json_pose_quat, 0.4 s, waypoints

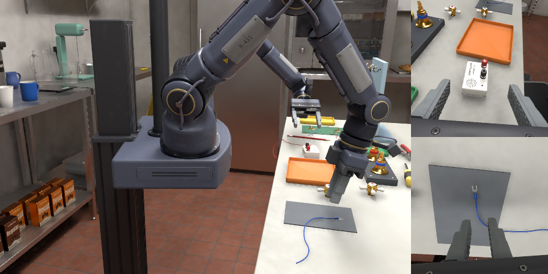R 407 -281 69, -23 2 -97, -7 -100 -1, 22. L 488 262 99, -8 -86 -50, -100 8 2, 76. Base. Camera 99 -1072 453, 0 96 -29, 100 0 0
{"right": {"position": [0.407, -0.281, 0.069], "rotation": [0.007, -0.992, 0.035, 0.118], "gripper": 0.022}, "left": {"position": [0.488, 0.262, 0.099], "rotation": [0.373, 0.589, -0.634, 0.334], "gripper": 0.076}, "base": [0.000, 0.000, 0.000]}

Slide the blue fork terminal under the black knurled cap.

{"right": {"position": [0.415, -0.277, 0.041], "rotation": [0.006, -0.990, 0.043, 0.131]}, "left": {"position": [0.491, 0.229, 0.046], "rotation": [0.371, 0.573, -0.650, 0.333]}}
